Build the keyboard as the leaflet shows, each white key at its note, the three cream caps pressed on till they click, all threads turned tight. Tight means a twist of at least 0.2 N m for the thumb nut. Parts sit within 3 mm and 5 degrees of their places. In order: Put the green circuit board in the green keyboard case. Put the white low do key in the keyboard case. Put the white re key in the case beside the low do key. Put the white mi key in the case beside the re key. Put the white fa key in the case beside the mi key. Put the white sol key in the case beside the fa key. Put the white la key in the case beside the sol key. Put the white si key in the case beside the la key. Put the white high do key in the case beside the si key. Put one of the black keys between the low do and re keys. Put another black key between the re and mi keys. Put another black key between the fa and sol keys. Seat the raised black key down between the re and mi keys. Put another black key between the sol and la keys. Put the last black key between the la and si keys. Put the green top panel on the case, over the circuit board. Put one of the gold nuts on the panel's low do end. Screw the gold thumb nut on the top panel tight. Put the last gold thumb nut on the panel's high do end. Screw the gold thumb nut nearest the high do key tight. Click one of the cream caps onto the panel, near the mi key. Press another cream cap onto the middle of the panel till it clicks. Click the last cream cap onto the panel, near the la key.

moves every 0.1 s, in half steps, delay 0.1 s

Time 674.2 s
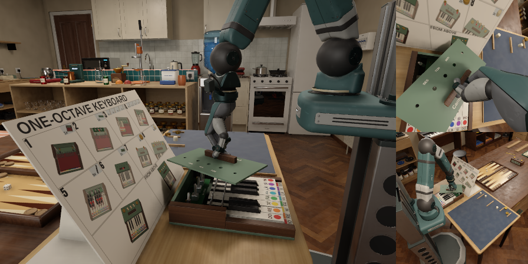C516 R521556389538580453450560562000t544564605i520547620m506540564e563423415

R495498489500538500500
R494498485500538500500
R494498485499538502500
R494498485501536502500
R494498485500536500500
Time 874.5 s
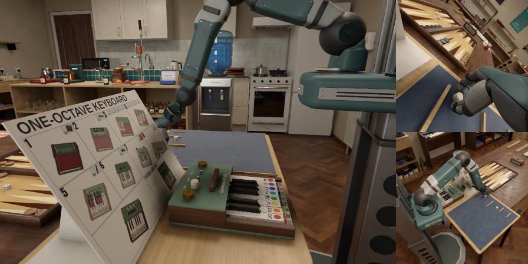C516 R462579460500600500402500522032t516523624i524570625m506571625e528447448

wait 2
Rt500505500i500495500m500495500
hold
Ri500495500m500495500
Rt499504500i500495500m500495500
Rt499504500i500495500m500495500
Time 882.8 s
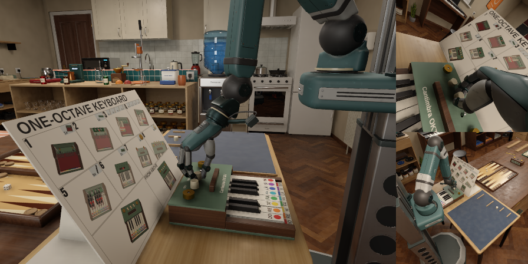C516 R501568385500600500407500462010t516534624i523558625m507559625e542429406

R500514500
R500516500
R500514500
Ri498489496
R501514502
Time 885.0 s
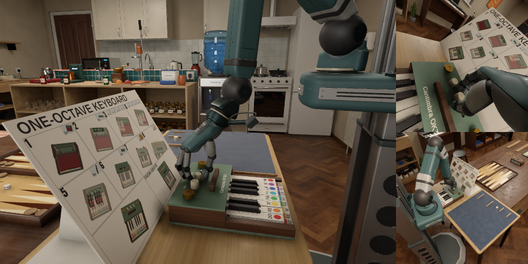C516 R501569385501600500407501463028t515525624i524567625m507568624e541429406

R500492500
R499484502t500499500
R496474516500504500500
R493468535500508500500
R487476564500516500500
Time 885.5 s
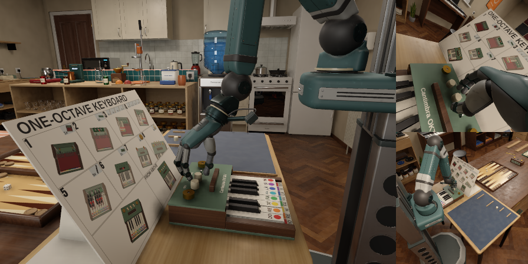C516 R501566386501600500407501463032t515523624i524570626m507570625e543427407

R480488589500524500500
R475496609500528500500
R475498615500530500500
R474500620501530502500
R473500622502530501500
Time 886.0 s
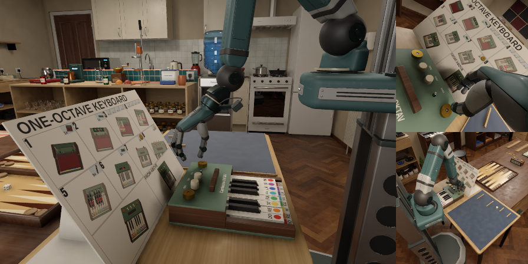C516 R496562408501600500401501484032t515523624i524570626m507570625e542423420

R473500624502530499500
R473500624502530499500
R473500624502528499500
R473500622502528501500
R475500624502526501500
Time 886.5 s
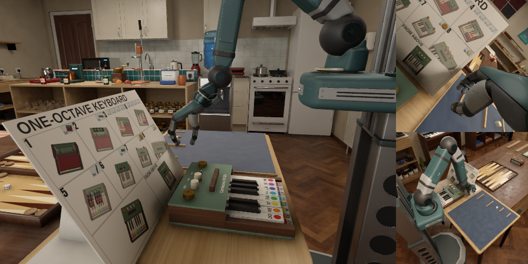C516 R489562438501600500400501510032t515523624i524570626m507570625e541424437

R475500624502524499500
R475500624502524499500
R475500622501524502500
R475500622501524502500
R477502621500522500500
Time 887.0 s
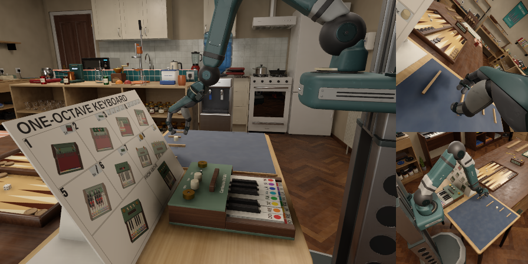C516 R482562469500600500405500532032t515523624i524570626m507570625e541427452

R476510619500520500500
R480522612500518500500
R483532592501516502500
R488536568501510502500
R495530539502506501500
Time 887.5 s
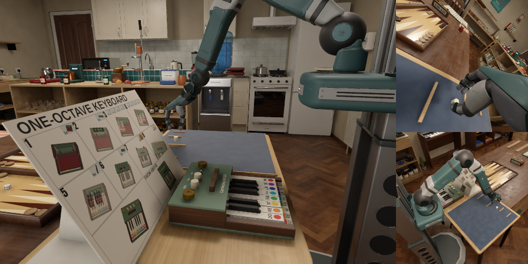C516 R476566496501600499412501548032t515523624i524570626m507570625e540436466

R499520517
hold
R501504502500500500500
hold
R500500500
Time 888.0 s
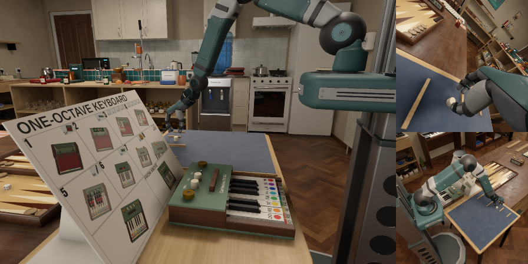C516 R475571501500600500414500550032t515523624i524570626m507570625e539441469

hold
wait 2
R500510500
R502522501
R502534501
R502538501
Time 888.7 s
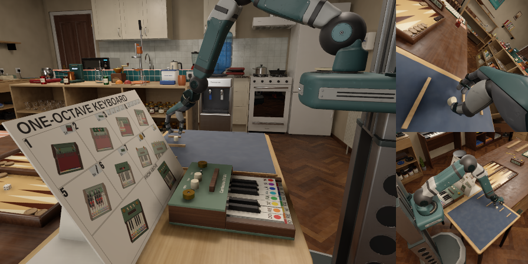C516 R476573502500600500414500550032t515523624i524570626m507570625e538443469

R502532499
R500522500
hold
hold
hold
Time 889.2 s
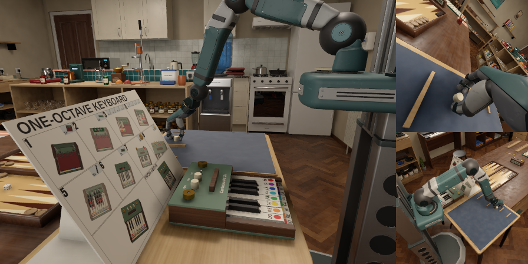C516 R476580502500600500414500551032t515523624i524570626m507570625e536448471

Rt500505500i500493500m500495500
hold
Rt500505500i500493499m500495500
Rt500504500i500493499m500494500
Rt500504500i500494500m500495500
Rt500504500m500494500
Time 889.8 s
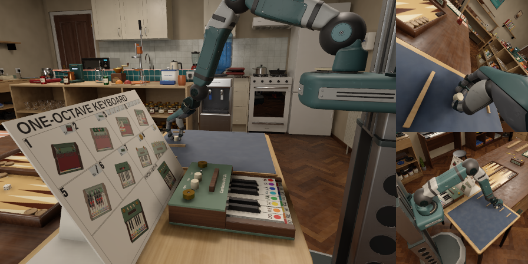C516 R476580502500600500414500551019t515529624i524561625m507564626e536448471

Rt500501500i499495500m500494500
Rt500504499i499497499m500497499
Rt501515495i498493497m499494496
Rt503525491i498490496m499491495
Rt503526490i498489495m499490494
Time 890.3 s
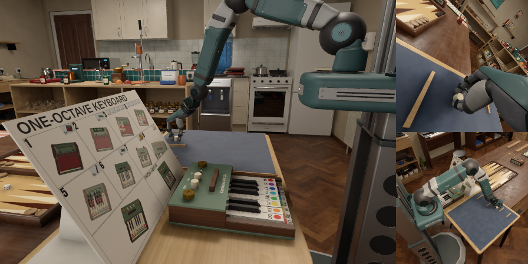C516 R476580502500600500414500551013t515530624i524557625m507559625e536448471

Ri498488496m499488495
Rt502524491i497488495
hold
Rm500488494
hold
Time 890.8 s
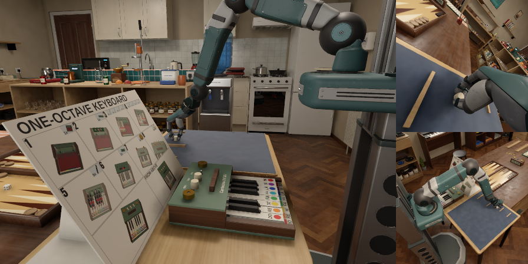C516 R476580502500600500414500551010t515533624i524556625m505559625e536448471

R500494500
R501486498
R505474488500498500500
R509466473502494499500
R515468444502488499500
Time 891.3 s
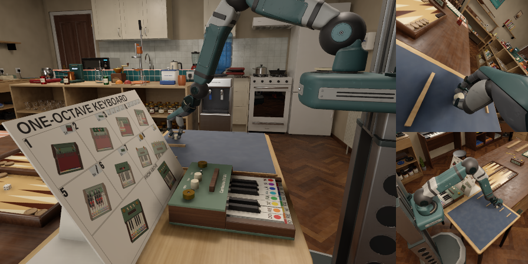C516 R476577501500600500413500550010t515533624i523556625m506559625e537445470

R522474417502482499500
R527480399503478497500
R529482390503476497500
R528484388502476499500
R527486386500476500500
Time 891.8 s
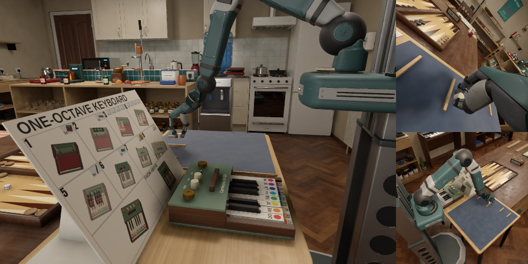C516 R482570480501600503407500536010t515533624i523556625m506559625e538435459

R527486386499476498500
R527484386499476498500
R527484386499476498500
R527484384498476501500
R527484386498476501500t501524491i498489496
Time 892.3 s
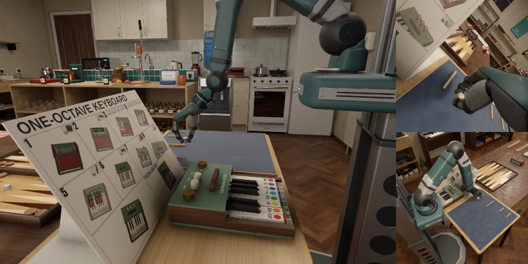C516 R490566452501600504401500515010t515533624i523556625m506559625e539428445

R527486386498474501500
R527484386498474499500
R527484384496474499500
R527484384496474499500
R526486386496474499500
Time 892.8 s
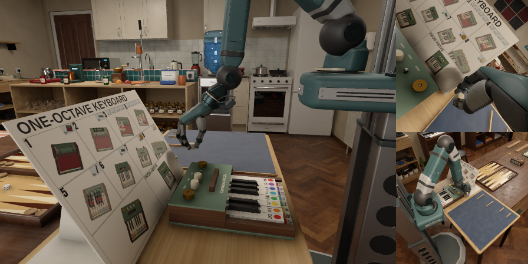C516 R497562424500600503400500492010t514533624i524556625m506560625e542423429

R525486391496476499500
R523490398496478499500
R518498418496482499500
R511506443498488499500
R506508469
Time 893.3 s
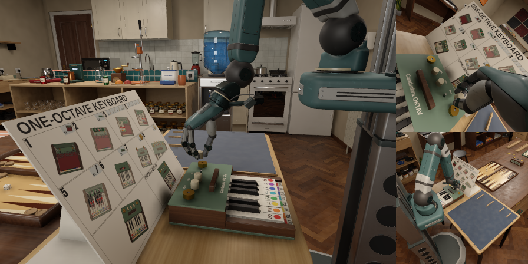C516 R503559399500600501404500472010t514533624i524556625m506560625e547420415

R502508487
hold
hold
hold
R500500500
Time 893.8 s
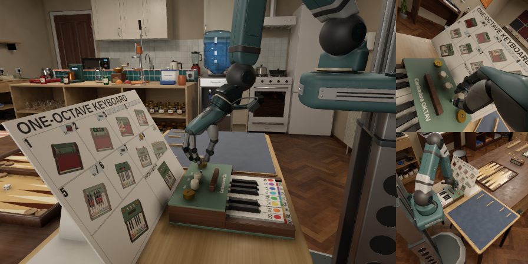C516 R504561395500600500405500470010t514533624i524556625m506560625e546422412

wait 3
R498510499
R497518497
R497520497
R498518501
hold
R500504500
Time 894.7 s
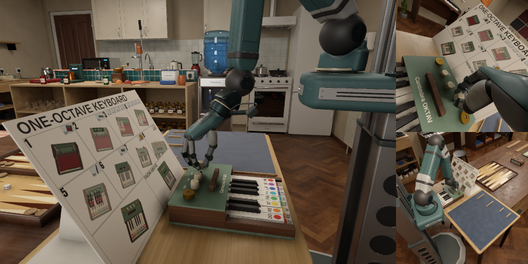C516 R503565394500600500405500469010t514533624i524556625m506560625e543425411

hold
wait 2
R500502500
R500504500
R500506500
R500506500501498502500
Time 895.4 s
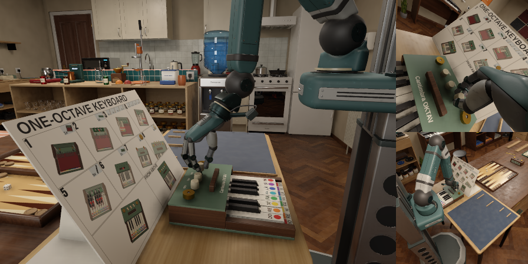C516 R503566394500600500405500469010t514533624i524556625m506560625e542426411

R500508500
R500508500500500500500
R500500500
hold
Rt504523491m500487494
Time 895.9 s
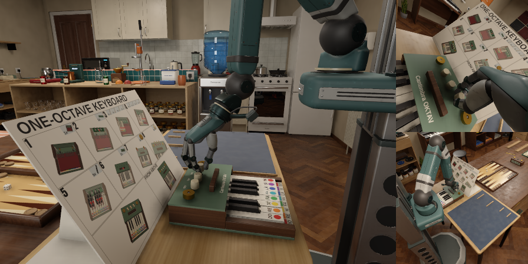C516 R503566394500600500405500469009t514533624i524555625m506559625e542426411

hold
hold
hold
hold
R501502502
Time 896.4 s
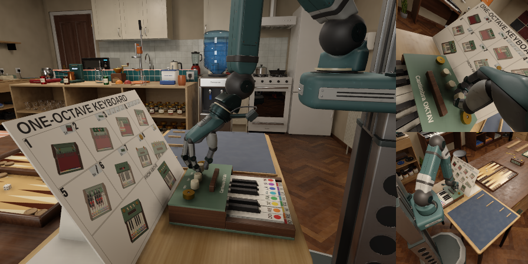C516 R503566394500600500405500469010t514533624i524555625m507559625e542426411

R501504502
hold
R500506500
hold
hold
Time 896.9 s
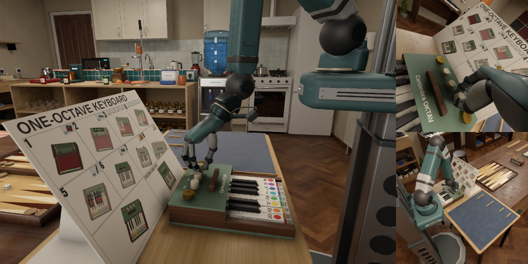C516 R503566394500600500405500469009t515533624i524556625m507559625e542427411

R500500500
hold
hold
hold
hold
